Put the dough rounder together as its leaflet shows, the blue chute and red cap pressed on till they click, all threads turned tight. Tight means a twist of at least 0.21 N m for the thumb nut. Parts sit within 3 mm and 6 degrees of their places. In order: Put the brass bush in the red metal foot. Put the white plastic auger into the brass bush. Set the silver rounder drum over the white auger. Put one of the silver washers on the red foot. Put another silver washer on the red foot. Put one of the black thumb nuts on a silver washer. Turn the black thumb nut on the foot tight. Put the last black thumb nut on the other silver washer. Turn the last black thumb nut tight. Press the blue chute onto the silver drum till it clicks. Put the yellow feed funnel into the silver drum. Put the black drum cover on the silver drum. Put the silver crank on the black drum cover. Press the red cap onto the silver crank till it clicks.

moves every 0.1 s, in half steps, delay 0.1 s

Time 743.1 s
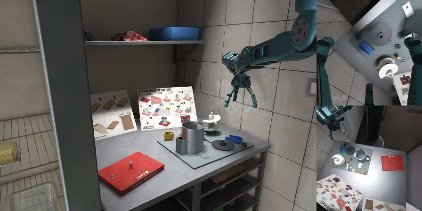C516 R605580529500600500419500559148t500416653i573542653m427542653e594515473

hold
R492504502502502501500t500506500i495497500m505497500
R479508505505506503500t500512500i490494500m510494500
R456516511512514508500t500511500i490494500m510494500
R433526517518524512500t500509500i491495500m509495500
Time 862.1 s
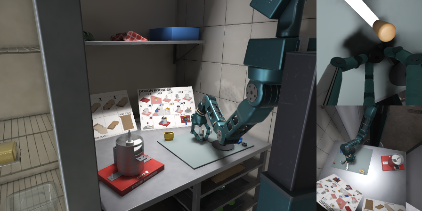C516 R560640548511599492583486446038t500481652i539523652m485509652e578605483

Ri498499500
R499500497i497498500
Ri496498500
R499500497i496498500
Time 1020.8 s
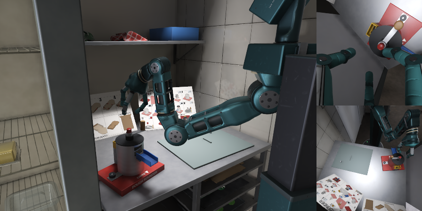C516 R464567468461591513565537434063t500460652i534520652m465520653e514584445

hold
hold
hold
hold
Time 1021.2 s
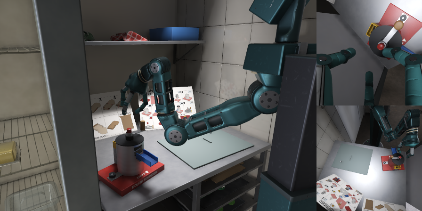C516 R464567468461591513565537434063t500460652i534520652m465520653e514584445

done
